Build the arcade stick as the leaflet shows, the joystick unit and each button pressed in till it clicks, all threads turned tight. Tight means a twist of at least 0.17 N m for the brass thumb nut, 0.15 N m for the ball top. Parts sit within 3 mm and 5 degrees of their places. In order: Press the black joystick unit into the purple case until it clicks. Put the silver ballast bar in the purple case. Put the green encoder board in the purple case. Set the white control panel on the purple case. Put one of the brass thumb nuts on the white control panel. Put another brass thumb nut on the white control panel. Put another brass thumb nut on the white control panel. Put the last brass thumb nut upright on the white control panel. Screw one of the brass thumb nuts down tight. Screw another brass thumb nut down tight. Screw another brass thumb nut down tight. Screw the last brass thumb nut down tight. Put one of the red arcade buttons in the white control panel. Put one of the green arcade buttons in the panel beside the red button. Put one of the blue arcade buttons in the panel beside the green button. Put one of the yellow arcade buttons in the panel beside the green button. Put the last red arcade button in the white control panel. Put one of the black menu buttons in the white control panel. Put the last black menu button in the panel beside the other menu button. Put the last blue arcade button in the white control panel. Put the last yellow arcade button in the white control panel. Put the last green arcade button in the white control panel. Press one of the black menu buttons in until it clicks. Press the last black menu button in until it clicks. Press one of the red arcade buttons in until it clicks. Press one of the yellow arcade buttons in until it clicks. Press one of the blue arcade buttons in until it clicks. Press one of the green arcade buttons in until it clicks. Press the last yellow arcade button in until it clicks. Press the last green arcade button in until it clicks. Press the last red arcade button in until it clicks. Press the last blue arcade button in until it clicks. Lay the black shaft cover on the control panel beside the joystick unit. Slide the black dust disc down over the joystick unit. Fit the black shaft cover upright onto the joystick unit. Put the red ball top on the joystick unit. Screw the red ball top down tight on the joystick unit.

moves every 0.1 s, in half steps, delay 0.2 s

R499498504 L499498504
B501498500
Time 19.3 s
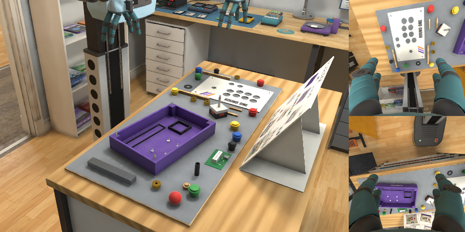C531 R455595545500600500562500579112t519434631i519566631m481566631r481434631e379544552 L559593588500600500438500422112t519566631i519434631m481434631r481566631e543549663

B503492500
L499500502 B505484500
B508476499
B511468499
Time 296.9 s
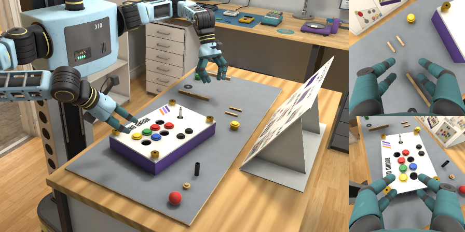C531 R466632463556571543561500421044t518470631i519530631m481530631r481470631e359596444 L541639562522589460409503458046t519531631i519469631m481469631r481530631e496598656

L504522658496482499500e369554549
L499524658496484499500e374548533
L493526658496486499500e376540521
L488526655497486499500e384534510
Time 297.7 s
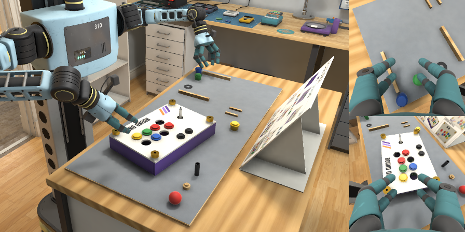C531 R466632463556571543561500421044t518470631i519530631m481530631r481470631e359596444 L541647617531585458419500441046t519531631i519469631m481469631r481530631e452615667

L473512537e464504494
hold
hold
hold
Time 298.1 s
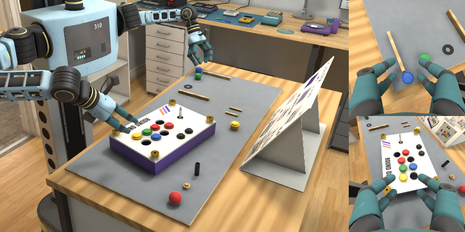C531 R466632463556571543561500421044t518470631i519530631m481530631r481470631e359596444 L536650628532585458420500440046t519531631i519469631m481469631r481530631e444616666

hold
hold
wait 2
L497500499
hold
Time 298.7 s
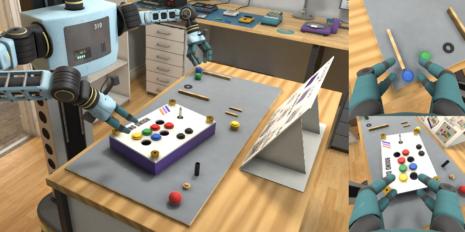C531 R466632463556571543561500421044t518470631i519530631m481530631r481470631e359596444 L535650628532585458420500440046t519531631i519469631m481469631r481530631e444616666

hold
hold
L496522499500498500500e491478505
L492542501e486460509
L492544501e488460508
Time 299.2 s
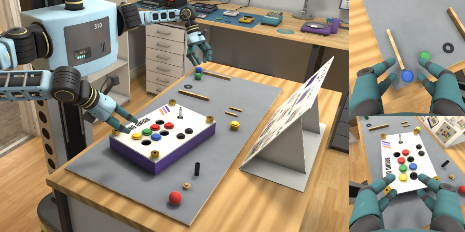C531 R466632463556571543561500421044t518470631i519530631m481530631r481470631e359596444 L535651628532585458421500439046t519531631i519469631m481469631r481530631e443615666

L494532502500498500500e496472506
hold
L498506501
hold
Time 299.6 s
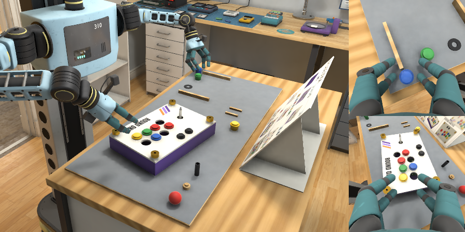C531 R466632463556571543561500421044t518470631i519530631m481530631r481470631e359596444 L535658628532585459421500438046t519531631i519469631m481469631r481530631e442609667

Lt500495500i500505500m500505500r500495500
L498500501e501490502
Lt500495500i500505500m500505500r500495500e501482504
L498500501t500495500i500505500m500505500r500495500
Lt500495500i500505500m500505500r500495500
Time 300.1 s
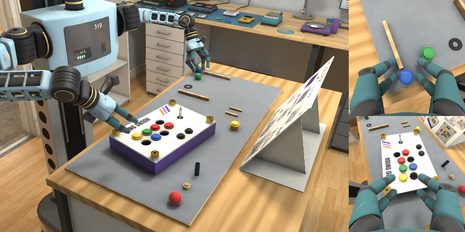C531 R466632463556571543561500421044t518470631i519530631m481530631r481470631e359596444 L534658628532585459421500438037t519527631i519473631m481473631r481527631e442608668

Lt500495499i500507499m500507499r500493499
Lt500486495i500522492m500522492r500477492
Lt500478490i500533483m500535483r500465482
Lt500502501i500497501m500501500r500499500
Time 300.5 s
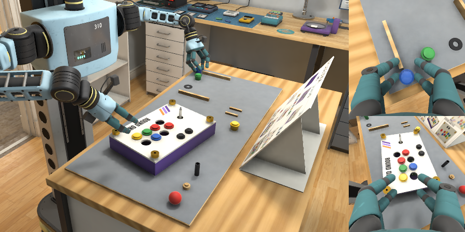C531 R466632463556571543561500421044t518470631i519530631m481530631r481470631e359596444 L534658628532585459421500438022t519519630i519482630m481477631r481522631e442607668

hold
hold
L498478501m500503500e503480503
L501456497e508464505
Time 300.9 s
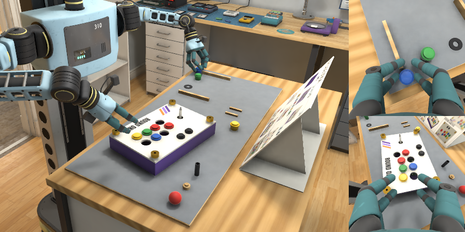C531 R466632463556571543561500421044t518470631i519530631m481530631r481470631e359596444 L534658628532585459421500438021t519520631i519483630m481476631r481523631e442607668

L518436485500502500500m500504500e524468508
L536428464r500497499
L553430428500504500500m500504499
L559436394500506500500m500504499r500496499
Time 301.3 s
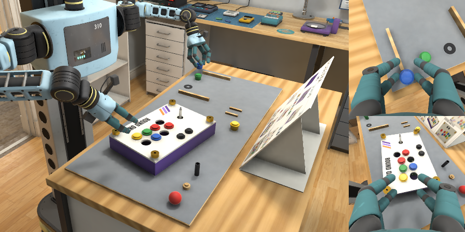C531 R466631463556571543561500421044t518470631i519530631m481530631r481470631e359596444 L537648625532585459421500439026t519521631i519479631m481477632r481524632e446601669

L548444368500508500500m500505499e616480497
Re499496498 L533452354500510500500r500495499e620490485
L515458346499510498500
L503460344499512498500m500505498
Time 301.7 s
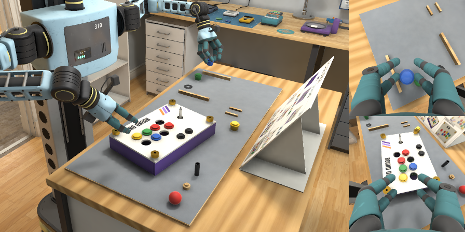C531 R466632463555572542561500421044t518470631i519530631m481530631r481470631e359596444 L547638603529586458418499442026t519521631i519479631m481477632r481523631e467598669

L491466344499512498500r500494499
L482470343499512498500
L473476342497512499500m500506498
L467478342498514501500
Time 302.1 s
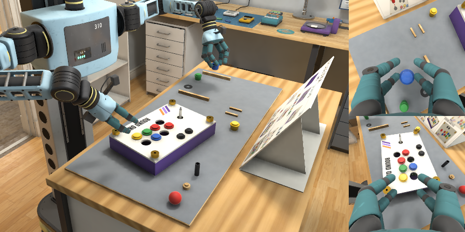C531 R466632463556572542561500421044t518470631i519530631m481530631r481470631e359595444 L546632575526586457414500448026t519521631i519479631m481477631r481523631e488595661

L459482345498514501500r500493498
L453484347497514499500
L448488349497514499500e585488387
L442490351497514499500m500507499e575486377
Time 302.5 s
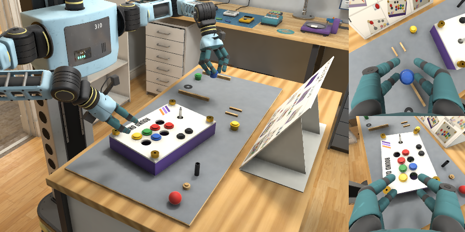C531 R466632463555572542561500421044t518470631i519530631m481530631r481470631e359595444 L540629547522586455410500455026t519521631i519479631m481477631r481523631e508593645

L436494353497514499500r500492498e563486369
L429498356497514499500e550486367
L420502361497512499500
L412508368497512499500m500508498
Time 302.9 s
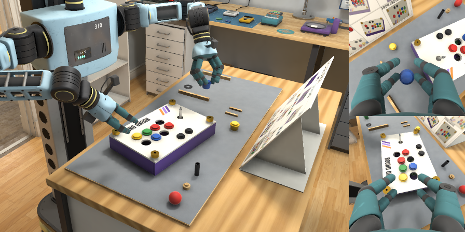C531 R466632463555572542561500421044t518470631i519530631m481530631r481470631e359595444 L529628519518586452407499463026t519521631i519479631m481477632r481523631e520591622

L399516379497510499500r500492498
L390524395497510499500
L386534424497508499500m500509498
L389540457497508499500
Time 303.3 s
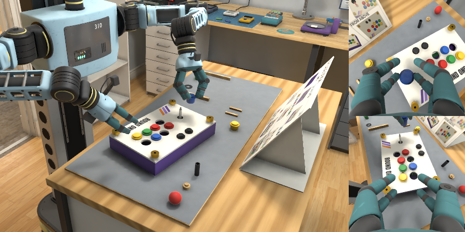C531 R466632463555572543561500421044t518470631i519530631m481530631r481470631e359595444 L512630497515586451405500469026t519521631i519479631m481477632r481522631e523590597

L407538489497506499500m500509497r500491497
L429530511m500509497e498506482
L460518514e497498492
L483510511m500510497
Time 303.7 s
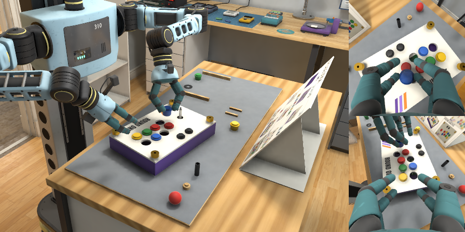C531 R466632463556571543561500421044t518470631i519530631m481530631r481470631e359595444 L494637491514585450404500473026t519521631i519479631m481477631r481522631e522592587

Lr500491498
hold
Lr500490498
Lm500510497
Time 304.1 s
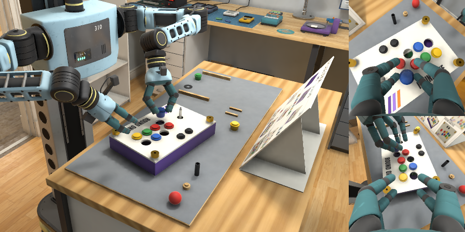C531 R466632463556571543561500421044t518470631i519530631m481530631r481470631e359596444 L492638492514585450404500473026t519521631i519479631m481477631r481523631e522591587

hold
Lm500511497
hold
Lr500489497
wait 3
Lm500512497
hold
Lr500488496
hold
hold
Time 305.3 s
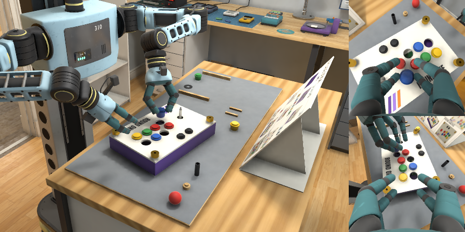C531 R466632463556571543561500421044t518470631i519530631m481530631r481470631e359596444 L492638492514585450404500473026t519521631i519479631m481478631r481523631e522591587

L497514503
L497528503502500499500
L497532503m500513496r500488496
L497526503
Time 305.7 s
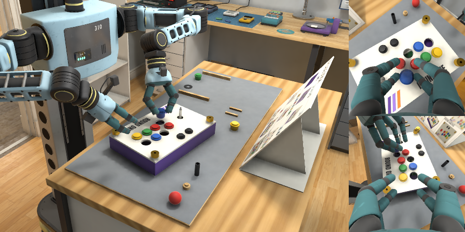C531 R466632463556571543561500421044t518470631i519530631m481530631r481470631e359596444 L492640492514585450404500473026t519521631i519479631m481477631r481522631e522592587

L497520503
L499516503
L499512503
L499510503t500506500i500494500m500507497r500494497
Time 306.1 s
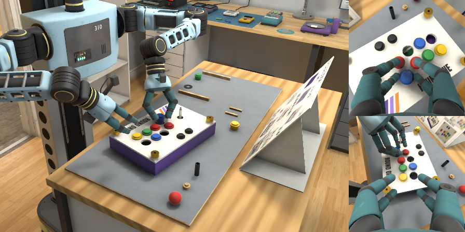C531 R466632463556571543561500421044t518470631i519530631m481530631r481470631e359596444 L492645492514586451404500473026t519521631i519479631m481477631r481522631e522594586

L499508503t500509500i500491500m500503497r500497498
Lm500502497r500499498
Lm500501498r500500498
Lm500500499r500501499
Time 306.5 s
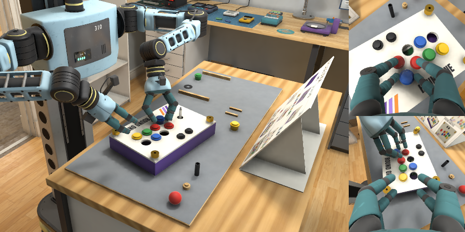C531 R466632463556571543561500421044t518470631i519530631m481530631r481470631e359596444 L492646492514586451404500473040t519529631i519472631m481477630r481523630e522595586

Lm500499500r500501500
Lm500497500r500502500
Lm500496501r500503501
Lm500495501r500504501
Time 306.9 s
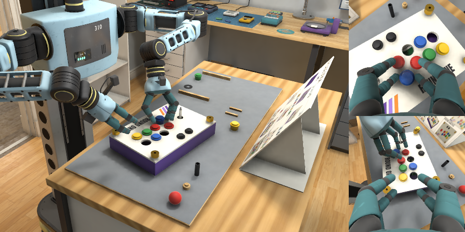C531 R466632463556571543561500421044t518470631i519530631m481530631r481470631e359596444 L492646492514586451404500473044t519530631i519470631m481476629r481525630e522595586

Lr500504501
Lm500497501r500503501
Lm500498501
L501496504
L501480504
L506460504501502502500
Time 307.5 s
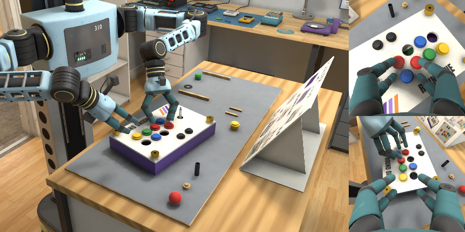C531 R466632463556571543561500421044t518470631i519530631m481530631r481470631e359596444 L492646492514586451404500473044t519530631i519470631m481470631r481530631e522595586

L531442508503504501500
L562436514504504501500
L597450521506506500500
L615470525509510501500t500501500i500499500m500499500r500501500
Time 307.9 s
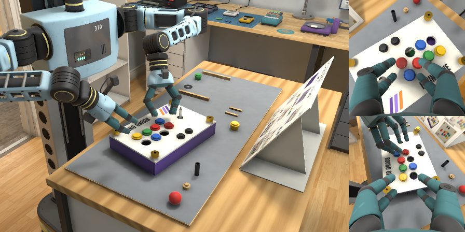C531 R466632463556571543561500421044t518470631i519530631m481530631r481470631e359596444 L497638493513586451403500475044t519530631i519470631m481470631r481530631e522591590

L626490525510512503500
L628504526511512502500
L628514526511512500500r500501500
L626520525511512500500
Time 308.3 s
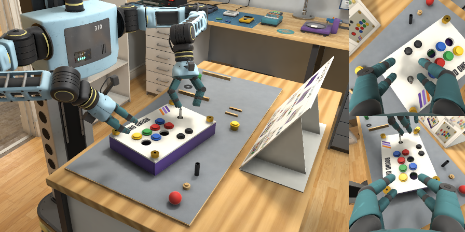C531 R466632463556571543561500421044t518470631i519530631m481530631r481470631e359596444 L519635497508589456402500481045t519531631i519469631m481469631r481530631e523592598

L624528526511512500500
L621534524511512500500
L615544525508510499500
L604550522506508500500
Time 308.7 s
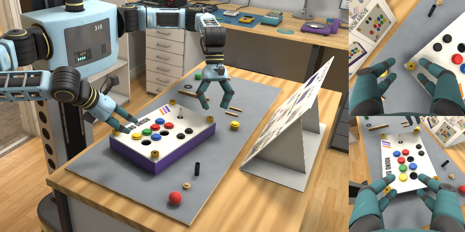C531 R466632463556571543561500421044t518470631i519530631m481530631r481470631e359596444 L541639502504592462401500489046t519531631i519469631m481469631r481531631e523594598

L578552517506504498500
L551546511504502499500
L524532506
hold
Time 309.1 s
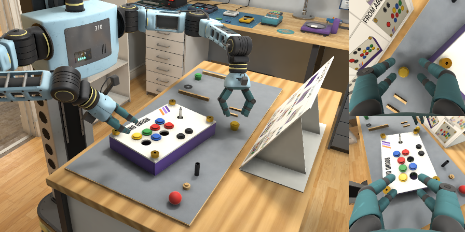C531 R466632463556571543561500421044t518470631i519530631m481530631r481470631e359596444 L557648505501594465400499493046t519531631i519469631m481469631r481531631e523598593

hold
hold
hold
hold
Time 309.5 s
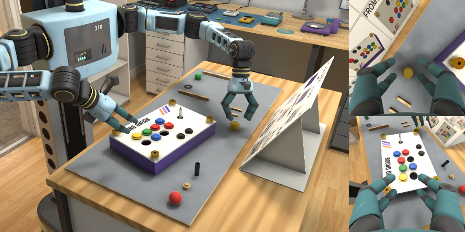C531 R466632463556571543561500421044t518470631i519530631m481530631r481470631e359596444 L558650505502594466400500493046t519531631i519469631m481469631r481531631e523599593

hold
L498498501
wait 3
L494504502
L491510503
L491528503
L494542502
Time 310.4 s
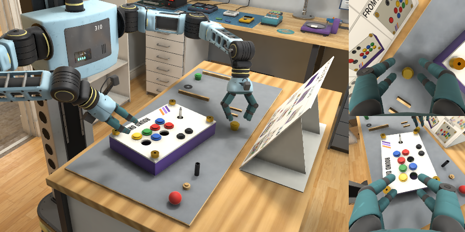C531 R466632463556571543561500421044t518470631i519530631m481530631r481470631e359596444 L557651505502594466400500493046t519531631i519469631m481469631r481531631e523599593

L499542503
L501530502499500498500t500495500i500505500m500505500r500495500
L499516503
Lt500495500m500505500
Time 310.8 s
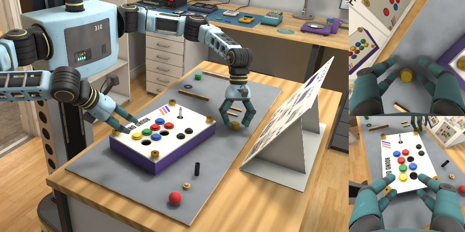C531 R466632463556571543561500421044t518470631i519530631m481530631r481470631e359596444 L557658505502594466400500493045t519530631i519470631m481470631r481530631e522602593

L498502501t500495500i500505500m500505500r500495500
Lt500495500i500505500m500505500r500495500
Lt500499500i500501500m500502500r500499500
L499498503t500491497i500514496m500515496r500486496
